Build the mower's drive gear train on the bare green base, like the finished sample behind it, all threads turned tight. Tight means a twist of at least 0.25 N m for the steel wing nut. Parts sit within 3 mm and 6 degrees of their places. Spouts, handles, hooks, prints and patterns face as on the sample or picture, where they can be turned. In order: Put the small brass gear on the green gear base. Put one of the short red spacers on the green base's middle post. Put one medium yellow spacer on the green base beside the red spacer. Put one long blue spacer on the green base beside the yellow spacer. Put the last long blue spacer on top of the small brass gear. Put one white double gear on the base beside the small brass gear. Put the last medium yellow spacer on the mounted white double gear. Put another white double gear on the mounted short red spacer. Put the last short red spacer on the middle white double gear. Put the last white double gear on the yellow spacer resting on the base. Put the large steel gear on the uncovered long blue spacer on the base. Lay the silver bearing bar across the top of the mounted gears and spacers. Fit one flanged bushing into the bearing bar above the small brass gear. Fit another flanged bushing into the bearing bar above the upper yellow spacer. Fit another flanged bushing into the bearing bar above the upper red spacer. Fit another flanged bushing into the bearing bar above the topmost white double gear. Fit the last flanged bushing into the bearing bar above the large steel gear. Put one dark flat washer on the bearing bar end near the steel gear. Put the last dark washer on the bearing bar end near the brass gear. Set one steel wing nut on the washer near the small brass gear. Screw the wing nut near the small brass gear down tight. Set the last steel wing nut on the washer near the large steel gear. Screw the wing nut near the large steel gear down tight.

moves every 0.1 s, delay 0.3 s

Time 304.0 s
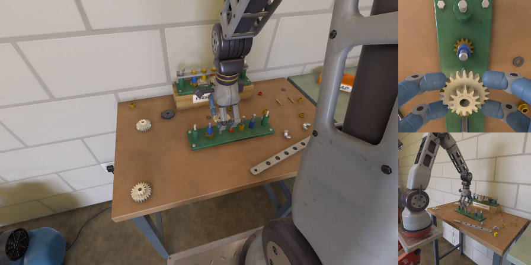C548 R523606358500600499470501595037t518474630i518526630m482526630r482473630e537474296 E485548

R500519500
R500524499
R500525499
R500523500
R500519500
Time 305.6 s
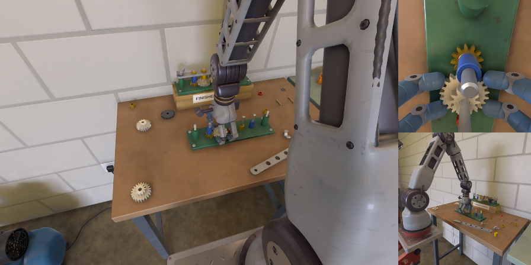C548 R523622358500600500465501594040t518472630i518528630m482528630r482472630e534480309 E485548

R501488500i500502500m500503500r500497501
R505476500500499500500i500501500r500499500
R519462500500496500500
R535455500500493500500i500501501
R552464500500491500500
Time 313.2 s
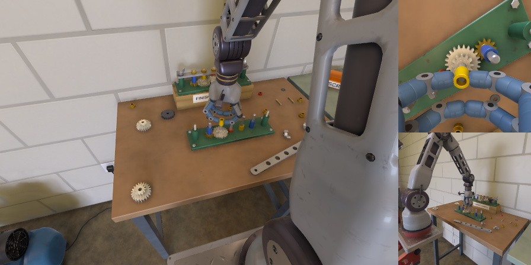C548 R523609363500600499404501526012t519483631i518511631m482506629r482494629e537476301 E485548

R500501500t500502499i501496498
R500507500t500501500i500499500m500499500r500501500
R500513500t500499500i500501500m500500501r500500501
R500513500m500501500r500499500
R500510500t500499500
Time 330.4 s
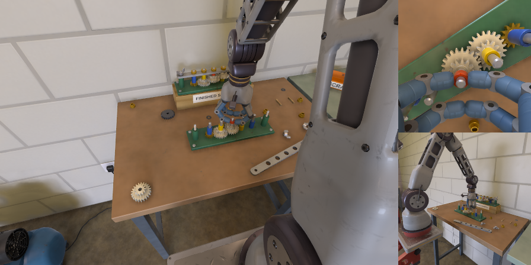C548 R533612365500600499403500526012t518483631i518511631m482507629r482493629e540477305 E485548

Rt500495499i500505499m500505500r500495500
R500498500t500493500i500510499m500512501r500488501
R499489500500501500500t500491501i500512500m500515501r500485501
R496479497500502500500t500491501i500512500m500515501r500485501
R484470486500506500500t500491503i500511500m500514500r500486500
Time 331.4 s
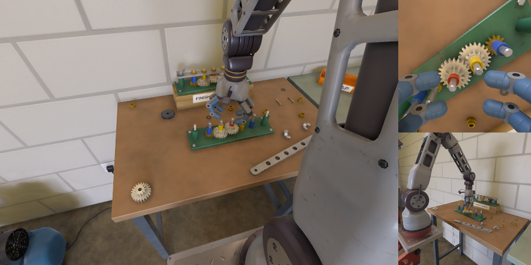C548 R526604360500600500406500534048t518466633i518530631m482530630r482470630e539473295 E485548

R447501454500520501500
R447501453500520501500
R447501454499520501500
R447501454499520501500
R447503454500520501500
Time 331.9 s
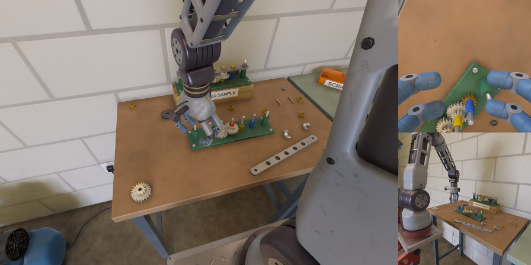C548 R500601337501600500423501564048t518468631i518532631m482531630r482468630e533469281 E485548

R448508456500521501500
R455524462499522501500
R465539470499522501500
R480541483499517501500
R492532493500510501500
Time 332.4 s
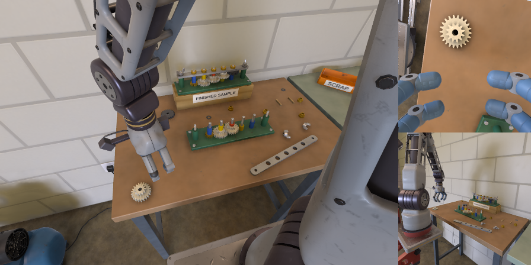C548 R474603313501600501451500587048t518468631i518532631m482531630r482468630e524470275 E485548

R498518499500505501500
hold
hold
R500500500
R500501500
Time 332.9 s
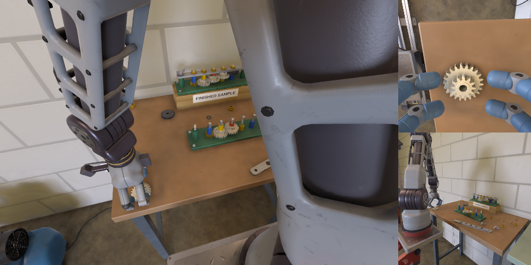C548 R464619305501600500475500597048t518468631i518532631m482531630r482468630e508476280 E485548

R501506500499499500500
R502512499
R501515499
R501514499
R500511500
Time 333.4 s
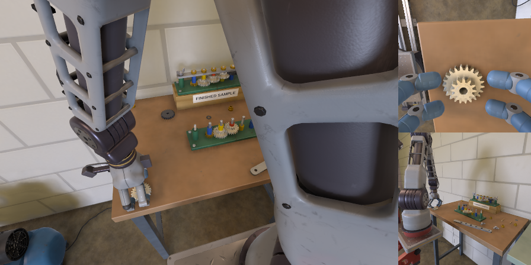C548 R465620305501600500474501597048t518468631i518532631m482531630r482468630e507476280 E485548

R500506500
R500503500
Rm500501501
hold
Ri500501501r500499501
R500502500t500501500i500499501m500499501r500501501
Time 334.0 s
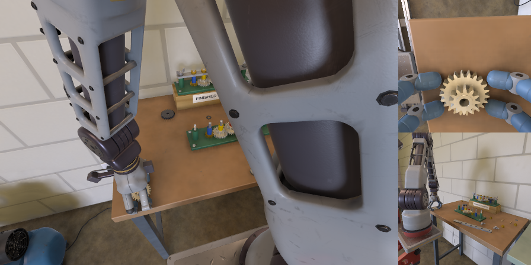C548 R465625304500600500474501597048t518468631i518532630m482531630r482468630e503479283 E485548

R500501500t500505500i500495501m500496501r500505501
R500500500t500508500m500495500r500509500
Rt500506500i500495500m500495500r500505500
R500501500t500499500i500499500m500499500r500501500
Rt500501499i500494498m500494498r500503499
Rt500504497i500490496m500490496r500508496
Rt500507497i500489496m500489496r500510496
R500501500
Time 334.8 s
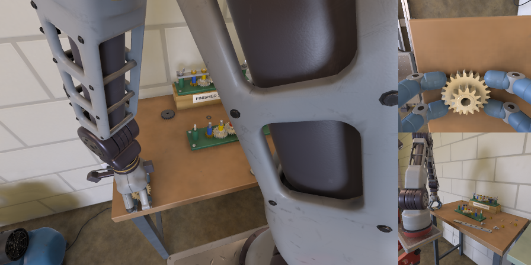C548 R465625304500600500474501597039t518473631i518529631m482529631r482473631e503478283 E485548

Rt500506498i500491497m500491497
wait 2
R500499500
R500497500
R500488500
R502476501
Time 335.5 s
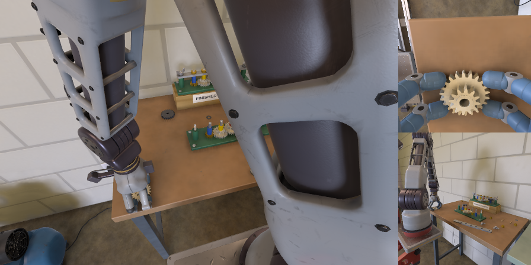C548 R465626304501600499474501597037t518474630i518526630m482527630r482474630e502479283 E485548

R509458507
R518448515
R533455526
R546472535
R554487540
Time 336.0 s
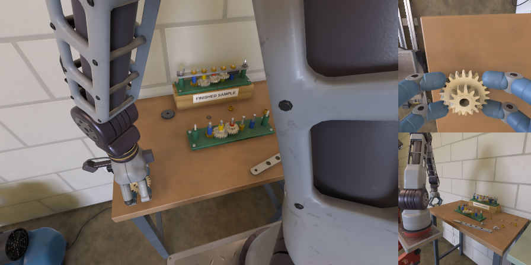C548 R467613306500600499474501597037t518473630i518526630m482527630r482474630e511474279 E485548

R556496542
R557500543
R557501543
R557500543
R557501544
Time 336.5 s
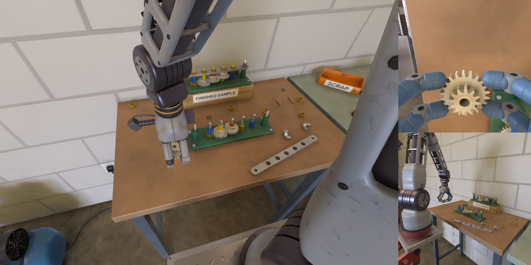C548 R492602325500600499474501597037t518474630i518526630m482527630r482474630e531469276 E485548

R557501544
R557502544
R557502543
R554505541
R541509531
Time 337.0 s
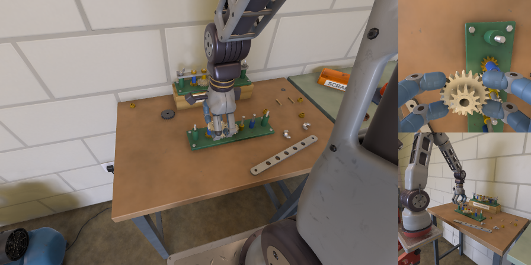C548 R520602347499600499474501597037t518474630i518526630m482527630r482474630e538470284 E485548

R526511520
R512508510
hold
hold
hold
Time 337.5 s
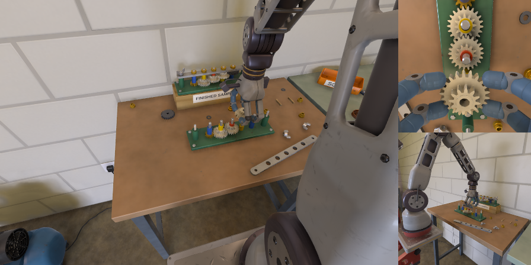C548 R541605363499600499474501597037t518474630i518526630m482527630r482474630e544474297 E485548

hold
hold
R500502500500505499500
R501504500500510499500
R501506500500509500500
R501508500500504500500
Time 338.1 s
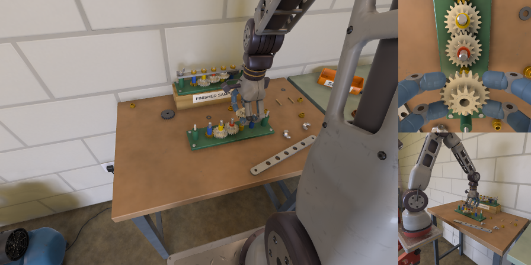C548 R541606363500600499474501597037t518474630i518526630m482527630r482474630e544474298 E485548

R500514500
R499519500
R500521499
R500518500
R500511500
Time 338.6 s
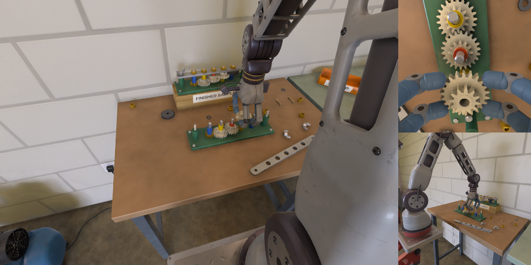C548 R542609363501600499484501599037t518474630i518526630m482527630r482474630e544475301 E485548

hold
hold
R500500500
Rt500505498i500494498m500493498r500507498
R500501500t500502499i500498499m500498499r500502499
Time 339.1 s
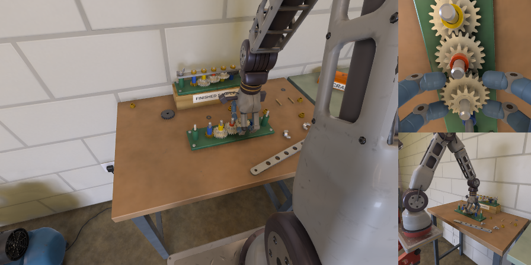C548 R542617363501600499484501599037t518474630i518526630m482527630r482474630e544478307 E485548

R500502500t500499500i500500501m500500501r500499500
R500502500i500501500m500501500
R500501500t500499500
R500501500t500499500i500501499m500501499r500499500
Rt500497500i500503500m500503500r500497500
R500500500t500496500i500504500m500504501r500496500
R500498500i500503500m500502500
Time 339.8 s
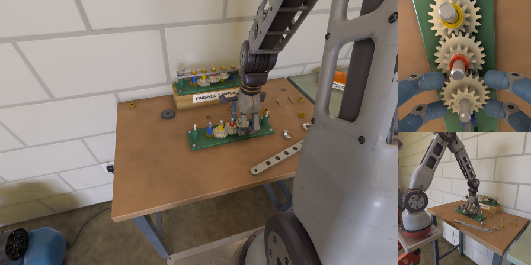C548 R542617363501600499484501599040t518472630i518528630m482528630r482472630e544478307 E485548

R498490500m500501500
R493480500
R476473499500499500500i500500501r500500501
R458472498500497500500
R443478497500496500500
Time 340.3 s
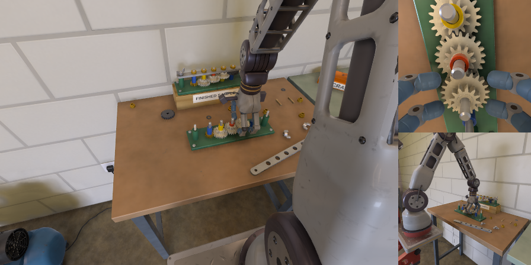C548 R541616363501600499484501599048t518468630i518532630m482531630r482468630e544478306 E485548

R437486499500496500500
R434493505500496500500
R435496512500497501500
R437499521500498501500
R440502529499498501500
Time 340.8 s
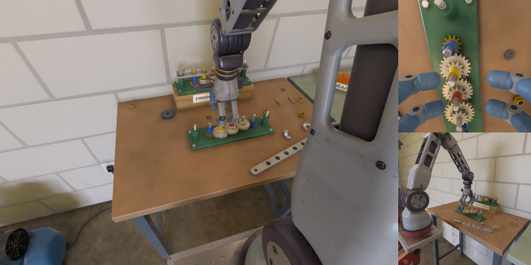C548 R519604362502600499479501598048t518468630i518532631m482532630r482468631e535474298 E485548

R444506535
R448511538500499501500
R457526533
R468539525
R483539514
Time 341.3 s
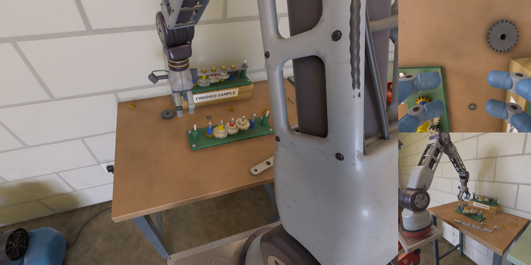C548 R488604374502600499475502597048t518468630i518532631m482532630r482468631e520482308 E485548

R494529505
R500515500
hold
hold
R500500500
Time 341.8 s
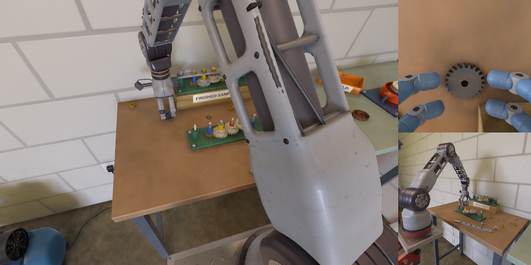C548 R473620384501600499475502597048t518468630i518532631m482532630r482468631e509496322 E485548

R500501500
R500505500
R500508500501499500500
R500510500
R501510500
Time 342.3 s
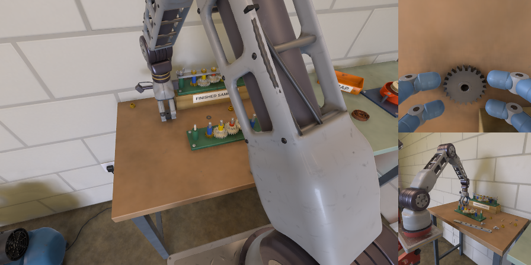C548 R473622384501600499475501597048t518468630i518532631m482532630r482468631e509497323 E485548

R501508501
R500504500
R500503500
hold
hold
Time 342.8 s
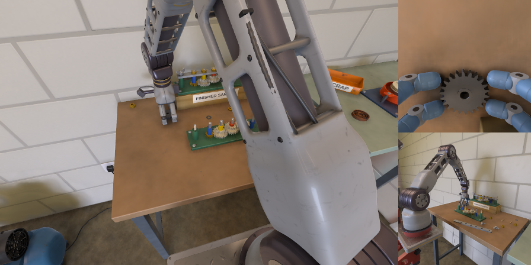C548 R473626385501600500474500597048t518468630i518532630m482532630r482468630e508498324 E485548

R500501500t500503500i500497500m500497500r500503500
Rt500507500i500495500m500495500r500507500
Rt500510500r500505500
Rt500505500i500495500m500495500r500505500
Rt500499500i500498500m500498500r500501500
Rt500501499i500493498m500493498r500505498
Rt500505497i500490496m500490496r500509496
Ri500489496m500489496r500510496
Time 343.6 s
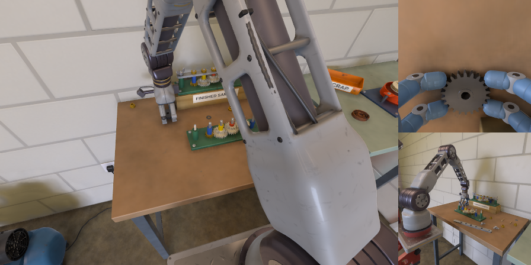C548 R473626385501600500474500597039t518474631i518529630m482529631r482473630e508498324 E485548

Rt500506498i500491497
hold
Rm500491497
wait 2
R500500500
R500497500
R500488500
R500476500
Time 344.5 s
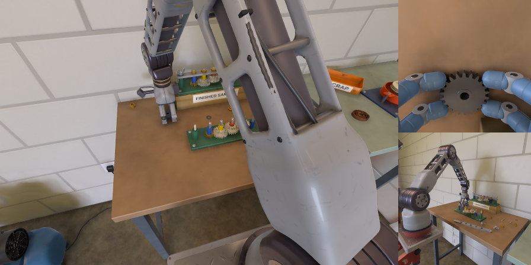C548 R474626385501600500474500597037t518474630i518526630m482526630r482474630e508499324 E485548

R500458500
R500443500
R503434500
R509437498
R531457492
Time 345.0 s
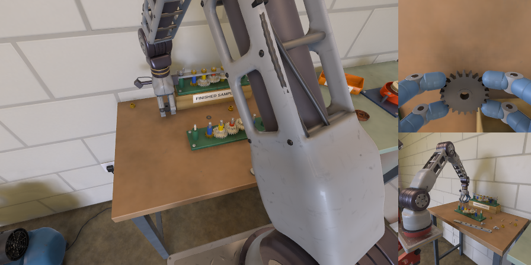C548 R474613385501600500474500597037t518474630i518526630m482526630r482474630e510494320 E485548

R552479487
R565494485
R566498484
R566500483
R566500483
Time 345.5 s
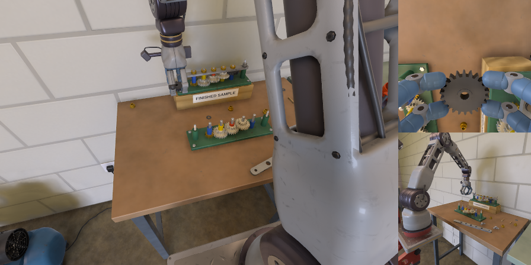C548 R489591381500600500474500597037t518474630i518526630m482526630r482474630e521482308 E485547

R566500484
R566500484
R566500484
R564503484
R554517486
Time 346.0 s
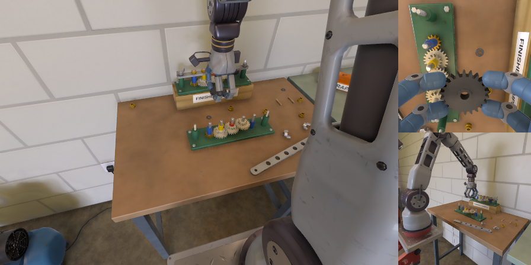C548 R523591373500600500474500597037t518474630i518526630m482526630r482474630e537474298 E485548

R541532490
R523537495
R509529498
R500516500
R499505500
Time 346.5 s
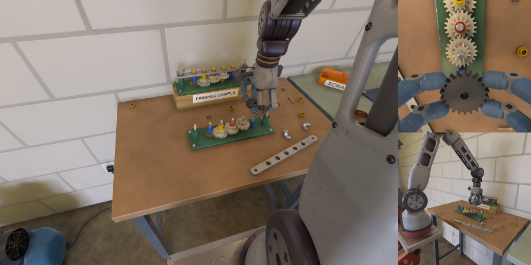C548 R550600366500600500474500597037t518474630i518526630m482526630r482474630e547473295 E485548

hold
hold
R500502500499501500500
R500505501
R501509501
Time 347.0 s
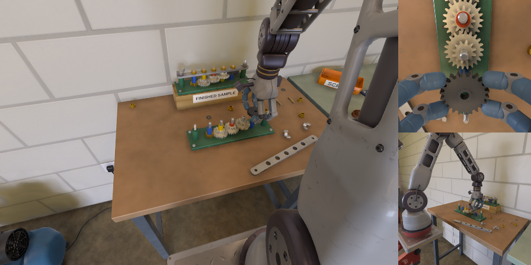C548 R551606366500600500474500597037t518474630i518526630m482526630r482474630e548475300 E485548

R500512500
R500516500
R500516500
R500510500
R500504500
